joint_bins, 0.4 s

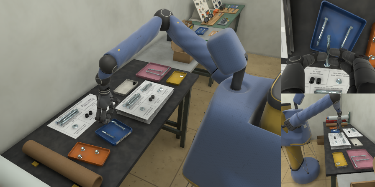R joints 119 4 -106 104 -66 25 85, 637 193 55, -1 5 -100, -28 96 5, 3, tips 0 -14 159, 15 12 160, -15 11 160. Torso joints 457. Base. Camera -156 815 881, 55 -63 -55, -77 -64 -2

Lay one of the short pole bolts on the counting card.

132 126 111 107 135 138 51 0 128 128 128 128 128 128 128 128 128 128 128 128 128
